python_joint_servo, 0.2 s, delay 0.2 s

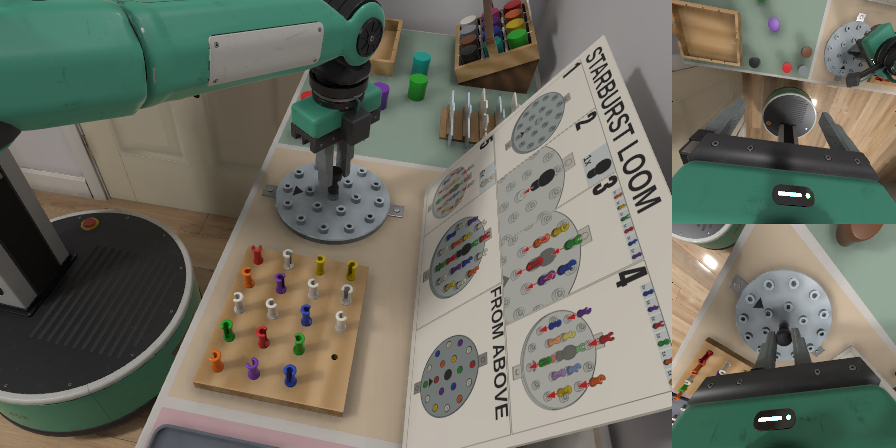R joints 92 18 -103 79 -86 78 -84, 660 -54 859, 0 0 -100, 59 81 0, 22. L joints 109 37 -87 101 -72 102 -114, 551 156 1119, 0 0 -100, 0 -100 0, 110. Torso joints 579. Camera 756 -556 1302, -12 67 -73, 98 22 4
right.servo_j([1.599, 0.321, -1.799, 1.373, -1.503, 1.358, -1.474])
right.gripper.move(0.022)
left.servo_j([1.909, 0.652, -1.514, 1.761, -1.254, 1.772, -1.992])
left.gripper.move(0.110)
torso.move(0.579)

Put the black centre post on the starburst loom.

right.servo_j([1.619, 0.315, -1.831, 1.372, -1.478, 1.339, -0.515])
right.gripper.move(0.000)
left.servo_j([1.912, 0.650, -1.513, 1.757, -1.251, 1.775, -1.994])
torso.move(0.577)
